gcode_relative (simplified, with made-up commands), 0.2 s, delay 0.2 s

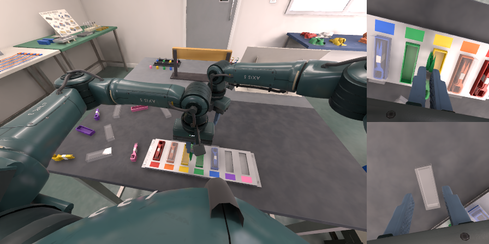R 524 -3 71, -1 0 -100, -45 -89 0, 44. L 351 45 84, 0 1 -100, -6 100 1, 8. Base. Head 13 46. Camera 108 18 468, 68 16 -72, 22 -97 0

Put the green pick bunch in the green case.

T2 G91 G1 X0.0 Y-5.3 Z-5.9 A0.0 B0.0 C0.0 S0.0
